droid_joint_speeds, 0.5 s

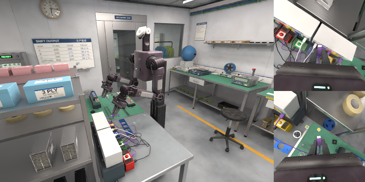R joints -3 6 -8 122 -44 -86 17, 480 -133 258, 51 4 -86, 54 -79 28, 16. L joints -8 -2 4 124 10 -85 11, 485 267 259, 51 4 -86, 39 -90 19, 16. Torso joints 922. Base. Camera 699 1132 790, -40 -84 -36, -90 44 -2

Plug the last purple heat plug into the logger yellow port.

[0.29, 0.40, -1.02, -0.18, 0.65, -0.04, 1.09, 1.00, -0.15, -0.04, 0.05, -0.06, -0.31, 0.07, -0.43, 1.00, 0.000, 0.000, 0.000, 0.000]
